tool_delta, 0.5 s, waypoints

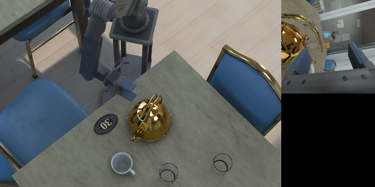R -1 1701 781, 82 1 -57, -2 -100 -4, 89. Camera 2674, 2 91 41, 100 -2 0

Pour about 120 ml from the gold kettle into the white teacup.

R500500500500500500505
